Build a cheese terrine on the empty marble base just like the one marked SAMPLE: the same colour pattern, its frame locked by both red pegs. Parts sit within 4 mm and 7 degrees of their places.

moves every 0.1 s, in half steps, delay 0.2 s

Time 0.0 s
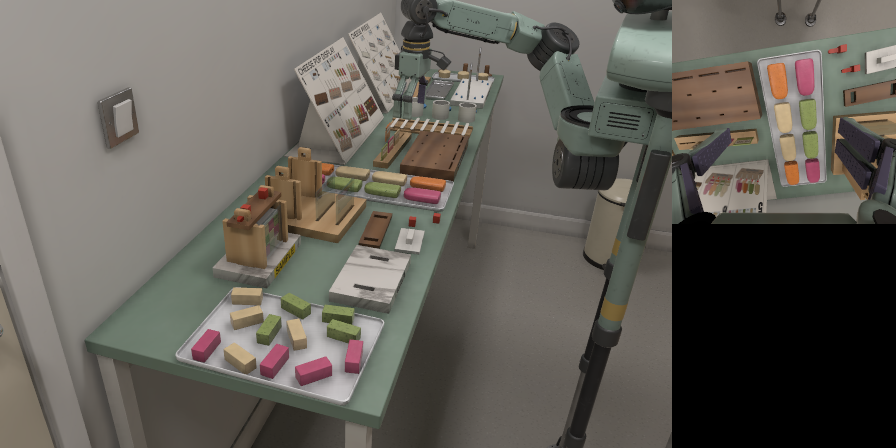C529 R545619612500600500454500411120e630585626

hold
B500502500
B501506502
B502511504
B503517506
B503522507
B504527508
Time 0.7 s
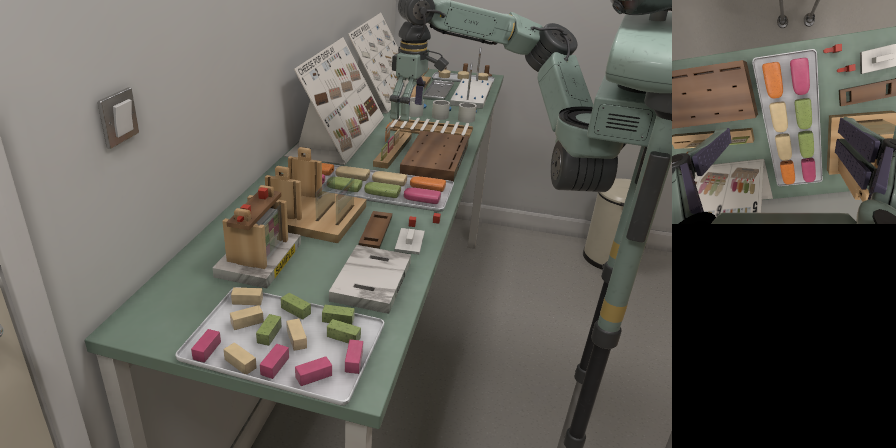C529 R542619609500600500455500411120e628585624

B504531510
B505536511
B505539512
B506540513
B506541514
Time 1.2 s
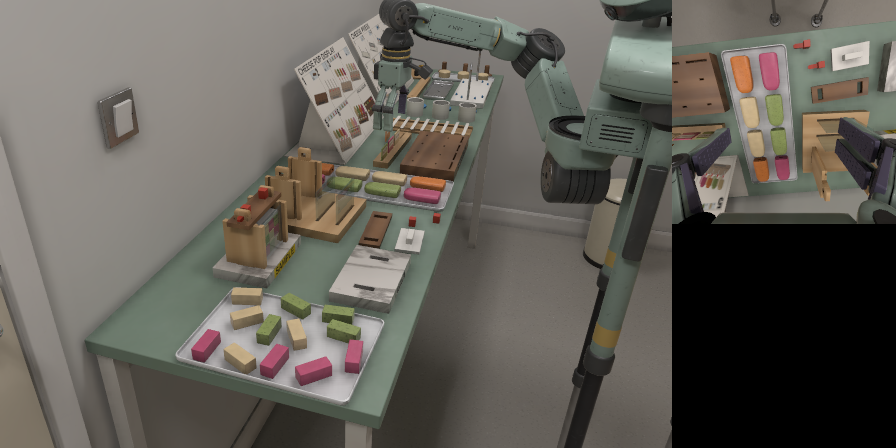C529 R530619590500600500458500409120e616585609

B506541513
B505542513
B505541513
B505539513
B505537512
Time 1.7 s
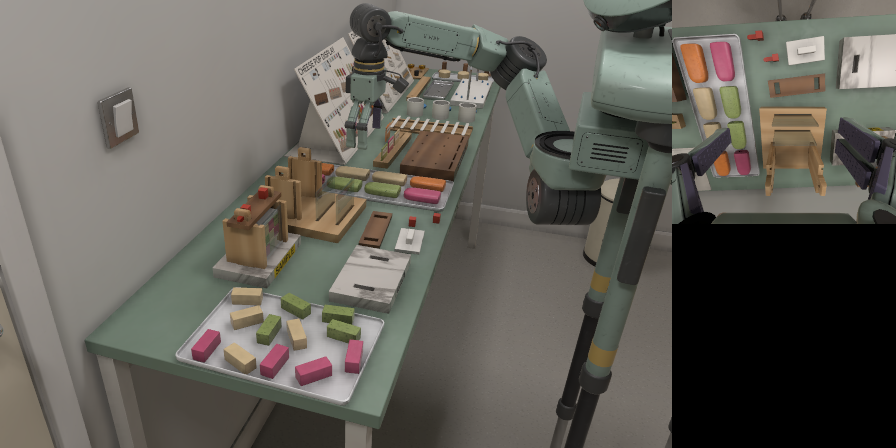C529 R513619563500600500463500407120e599585587

B505535511
B505531510
B504525508
B503521507
B502516505
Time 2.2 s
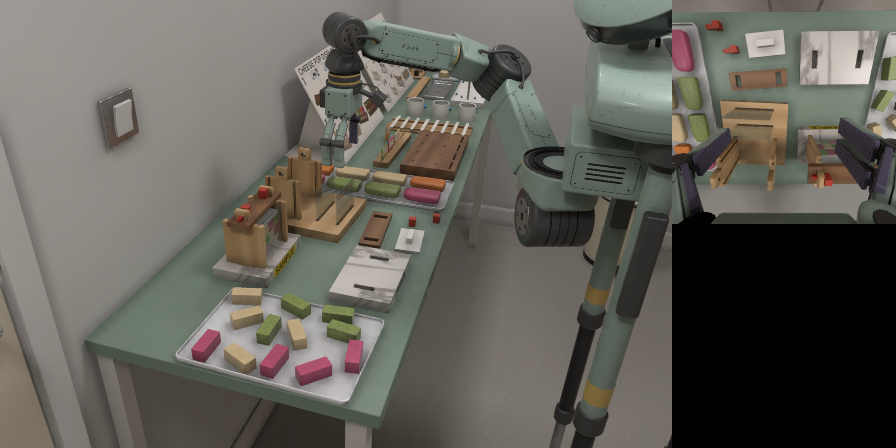C529 R500619539500600500467500406120e583585565

B501510503
B501505502
hold
hold
hold
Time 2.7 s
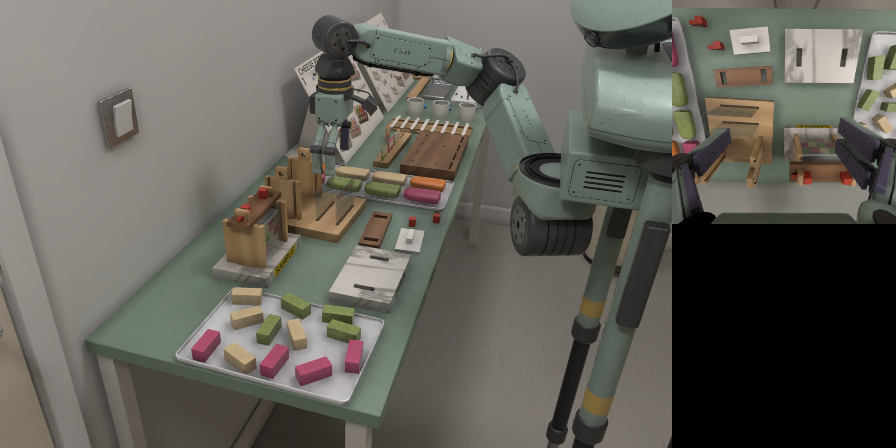C529 R497619533500600500468500405120e579585559

R504508484500504500500
R510518466500510500500
R517528441500516500500
R521538420500522500500e496506503
R524542412500524500500e483516506
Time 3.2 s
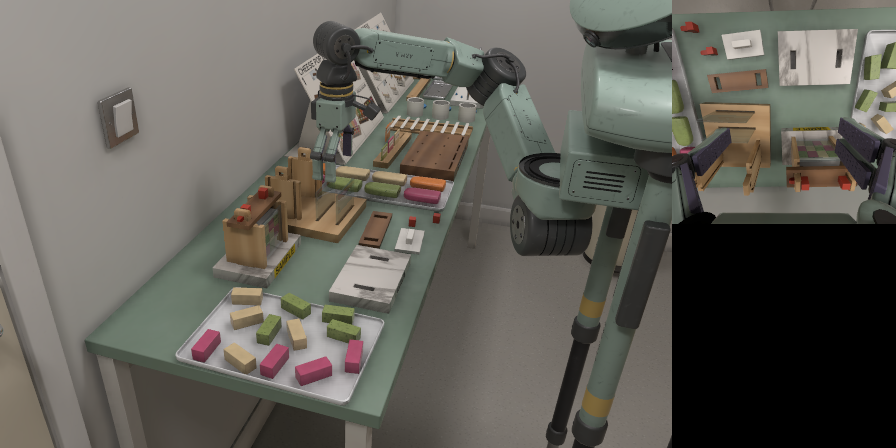C529 R499623526500600500462500408120e580584559

R525546411498524499500e479514504
R524544412498524499500e470520504
R523540417498522499500e468514500
R518532435497518501500e474506497
R513522457498512499500e477512501
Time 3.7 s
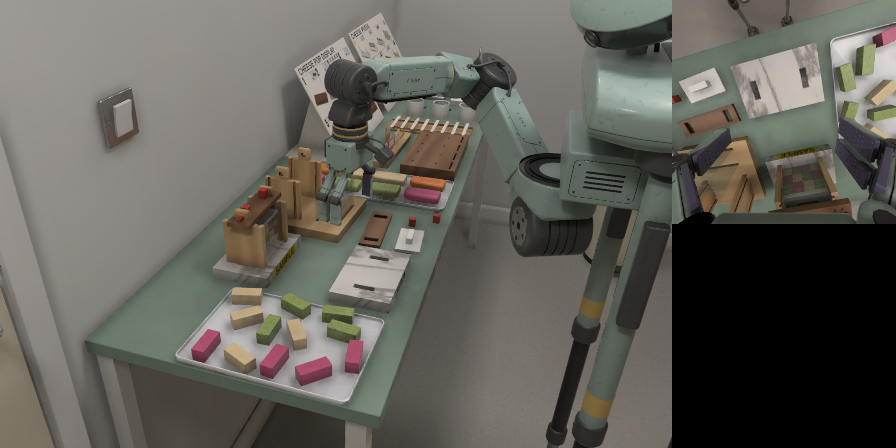C529 R505635502500600501442501418120e574588560

R505510478498506499500e479520504
Re484524507
hold
R500500500
hold
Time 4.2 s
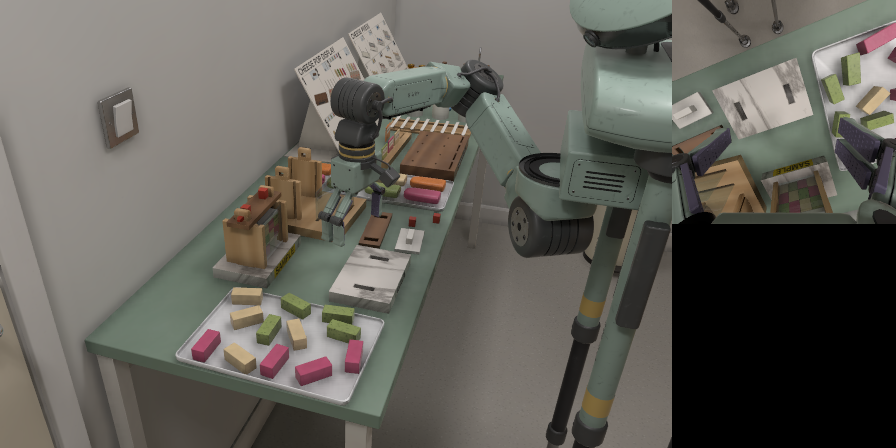C529 R507638496500600500437500422120e569591560

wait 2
R488506493500504500460
R470512483500508500460
R449522472500512500460
R432528462500518500460e422510475
R424532455502522501462e410526473
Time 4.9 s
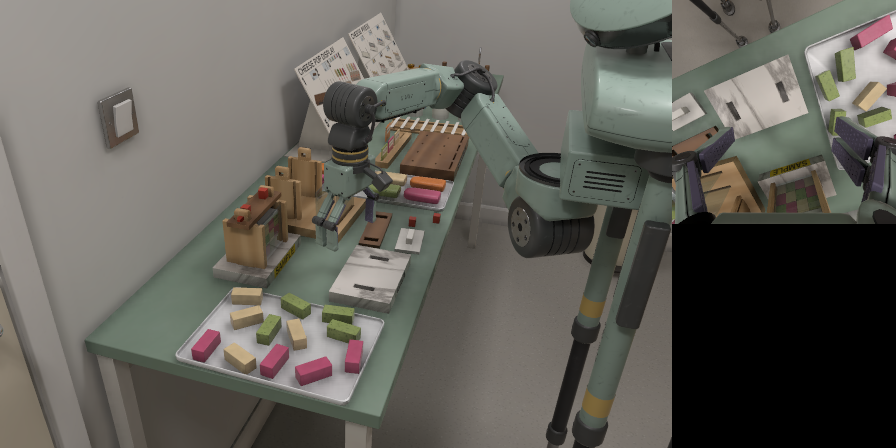C529 R501640493501600500433500426107e563590558

R419534452501522503500e412522465
R420534455499520502500
R420532455499522502500
R420534455499522502500
R420534455501522503500
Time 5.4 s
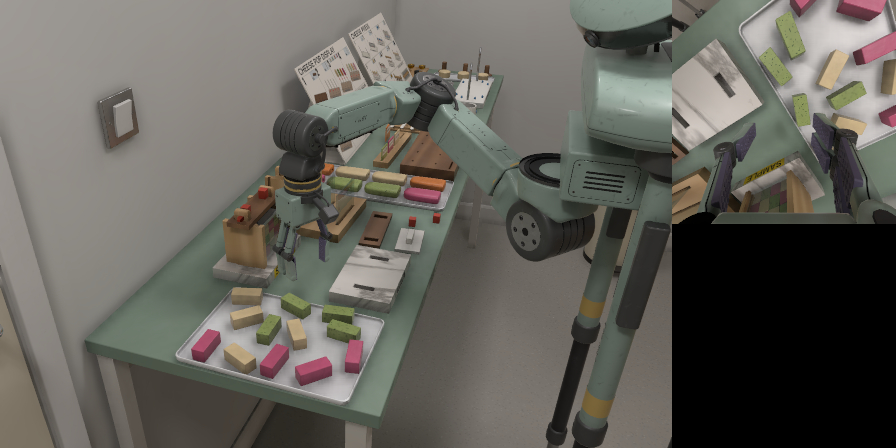C529 R480649481501600500420501440069e540595548

R421534453501522503500
R424530455501520503500
R442524468499516502500
R462516479499510502500
R481508489
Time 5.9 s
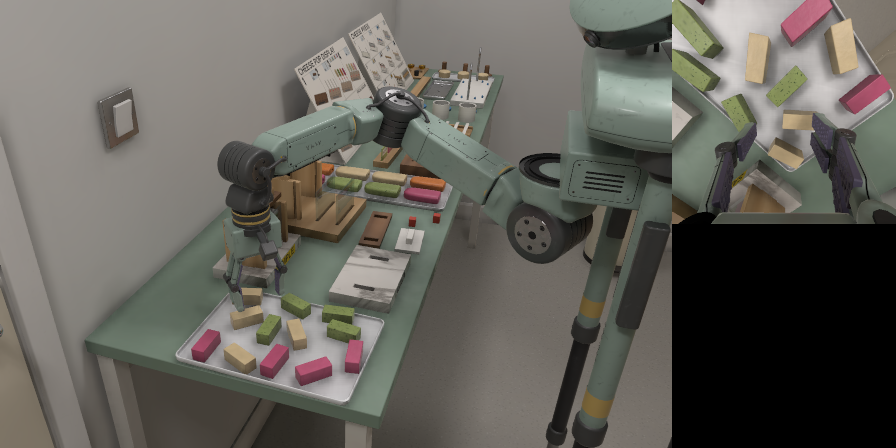C529 R462657471501600501411501455069e526597536

R493502496499502502500
hold
hold
hold
hold
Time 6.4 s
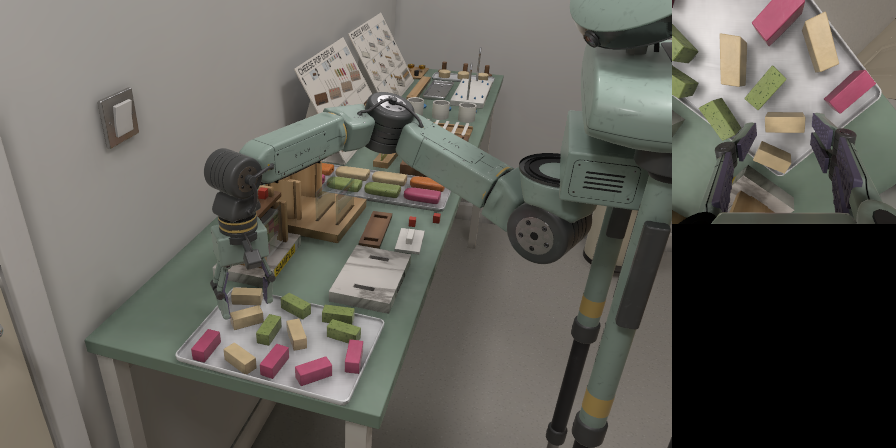C529 R458658469501600500409500458069e522599532

hold
R500512500
R498526499
R498532499
R498530499
R500518500499500502500
hold
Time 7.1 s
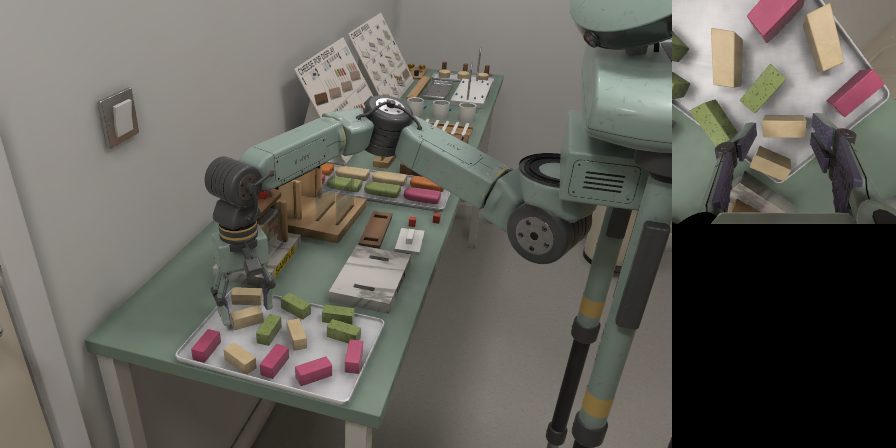C529 R458663469501600500409500458069e521601532

hold
hold
R500500500500500500484
hold
hold
